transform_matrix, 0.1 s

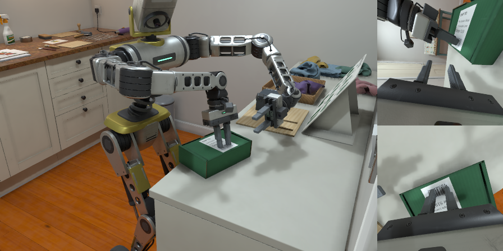R 435 -49 80, 26 -4 -96, -29 -96 -4, 23. L 499 44 138, -7 -98 -21, 9 20 -97, 41. Base. Camera 976 -843 597, -60 68 -43, 75 66 1
right matrix: 0.920 -0.292 0.261 0.435 -0.292 -0.956 -0.042 -0.049 0.262 -0.038 -0.964 0.080; gripper: 0.023
left matrix: -0.993 0.094 -0.075 0.499 0.092 0.202 -0.975 0.044 -0.076 -0.975 -0.209 0.138; gripper: 0.041
base: 0.000 0.000 0.000

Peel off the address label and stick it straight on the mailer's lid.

right matrix: 0.916 -0.309 0.256 0.424 -0.310 -0.950 -0.039 -0.060 0.255 -0.044 -0.966 0.109; gripper: 0.037
left matrix: -0.993 0.093 -0.075 0.500 0.093 0.202 -0.975 0.044 -0.075 -0.975 -0.209 0.138
